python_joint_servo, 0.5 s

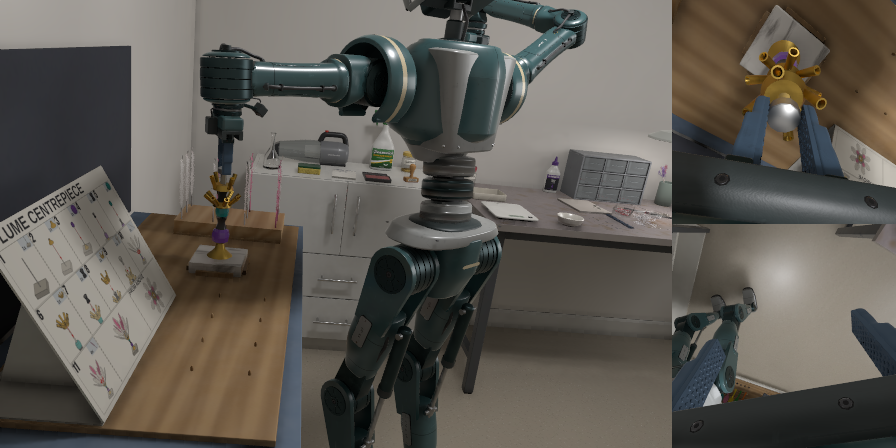R joints 17 124 -4 99 125 -99 6, 313 -474 503, 0 0 -100, 0 -100 0, 110. L joints -1 89 -3 126 -93 88 109, 323 376 253, 0 0 -100, -95 30 0, 26. Torso joints 488. Base. Camera -784 1070 548, 69 -66 -30, -66 -74 11
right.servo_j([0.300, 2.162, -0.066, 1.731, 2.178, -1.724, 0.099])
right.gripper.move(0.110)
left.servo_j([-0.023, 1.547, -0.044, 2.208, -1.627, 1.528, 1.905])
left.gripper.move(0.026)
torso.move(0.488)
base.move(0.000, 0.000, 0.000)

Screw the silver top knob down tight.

right.servo_j([0.302, 2.157, -0.070, 1.734, 2.174, -1.723, 0.100])
left.servo_j([0.111, 1.539, -0.182, 2.217, -1.641, 1.534, 0.729])
left.gripper.move(0.000)
torso.move(0.490)
